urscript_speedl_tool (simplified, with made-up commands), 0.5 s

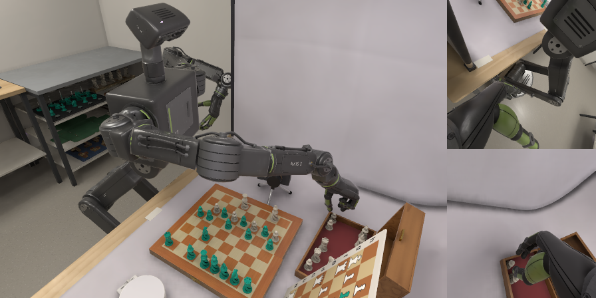R 341 632 636, 1 100 0, 99 -1 17, 23, tips 15 28 125, 24 66 125, 7 65 125, -10 40 66, -21 39 60. L -133 598 1207, -87 48 10, -24 -60 76, 96, tips 15 12 123, 21 -106 124, 4 -106 125, -13 -107 122, -28 -104 102. Base. Camera 1453, -1 55 84, 100 1 0

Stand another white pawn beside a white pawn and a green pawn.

right: speedl(in_tool([-0.001, 0.002, 0.018, 0.00, 0.00, 0.00]), a=5)
right: rq_move(194)
right: set_thumb([0.000, 0.000, 0.000])
right: set_index([0.000, 0.000, 0.000])
right: set_middle([0.000, 0.000, 0.000])
right: set_ring([0.000, 0.000, 0.000])
right: set_little([0.000, 0.000, 0.000])
left: speedl(in_tool([0.000, 0.000, 0.000, 0.00, 0.00, 0.00]), a=5)
left: rq_move(0)
left: set_thumb([0.000, 0.000, 0.000])
left: set_index([0.000, 0.000, 0.000])
left: set_middle([0.000, 0.000, 0.000])
left: set_ring([0.000, 0.000, 0.000])
left: set_little([0.000, 0.000, 0.000])
set_base([0.000, 0.000, 0.000])
